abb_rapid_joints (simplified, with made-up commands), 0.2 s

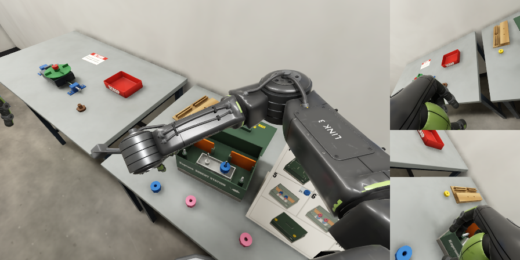R joints 84 8 -99 111 49 -104 115, 409 16 148, -1 -7 -100, 97 -26 1, 40, tips 15 19 124, 23 74 126, 6 74 125, -10 40 66, -21 39 59. L joints 112 82 -92 117 91 -71 17, 434 332 334, 0 1 -100, -94 34 0, 11, tips 15 -29 124, 15 -65 126, 6 -44 74, -10 -40 66, -21 -39 59. Torso joints 462. Base. Camera 99 -12 628, 64 -13 -76, -20 -98 0
T_ROB_R: MoveAbsJ [84.0,8.5,-99.3,111.1,49.4,-103.8,115.3], v10, fine, tool0;
T_ROB_R: g_MoveTo 39.8;
T_ROB_R: Set_thumb [14.9,19.3,124.4];
T_ROB_R: Set_index [23.3,74.1,125.6];
T_ROB_R: Set_middle [6.5,74.2,125.1];
T_ROB_R: Set_ring [-9.6,40.4,65.9];
T_ROB_R: Set_little [-21.2,38.8,59.2];
T_ROB_L: MoveAbsJ [112.2,81.6,-92.0,116.8,90.9,-70.7,17.2], v10, fine, tool0;
T_ROB_L: g_MoveTo 10.8;
T_ROB_L: Set_thumb [15.4,-28.6,124.2];
T_ROB_L: Set_index [15.3,-65.2,125.7];
T_ROB_L: Set_middle [6.3,-43.6,74.2];
T_ROB_L: Set_ring [-10.1,-40.1,66.0];
T_ROB_L: Set_little [-21.4,-38.8,59.3];
Set_torso [462.2];
Set_base [0.0,0.0,0.0];

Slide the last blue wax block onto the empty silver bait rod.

T_ROB_R: MoveAbsJ [78.1,2.3,-101.2,104.2,45.1,-104.4,122.2], v300, fine, tool0;
T_ROB_R: Set_thumb [15.0,18.8,124.5];
T_ROB_R: Set_index [23.2,74.0,125.6];
T_ROB_R: Set_middle [6.4,74.3,125.1];
T_ROB_R: Set_ring [-9.6,40.9,65.5];
T_ROB_R: Set_little [-20.7,38.8,58.6];
T_ROB_L: MoveAbsJ [112.2,81.6,-92.0,116.9,90.9,-70.7,17.4], v10, fine, tool0;
T_ROB_L: g_MoveTo 10.4;
T_ROB_L: Set_thumb [15.4,-28.4,124.2];
T_ROB_L: Set_index [15.1,-65.3,125.7];
T_ROB_L: Set_middle [6.3,-43.5,74.1];
T_ROB_L: Set_ring [-10.2,-40.0,65.8];
T_ROB_L: Set_little [-20.7,-38.9,58.5];
Set_base [0.0,-0.2,0.0];
